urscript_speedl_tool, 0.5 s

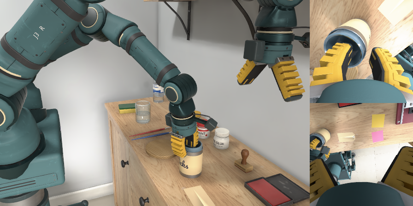R 230 151 491, 0 100 0, 37 0 -93, 87. L 92 378 658, 13 98 14, -67 19 -72, 31. Camera 481, 0 34 94, 100 1 0

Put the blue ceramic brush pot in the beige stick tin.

speedl(in_tool([0.000, 0.000, 0.000, 0.00, 0.00, 0.00]), a=5) # right
rq_move(1) # right
speedl(in_tool([0.000, -0.005, -0.034, 0.00, 0.00, 0.00]), a=5) # left
rq_move(170) # left
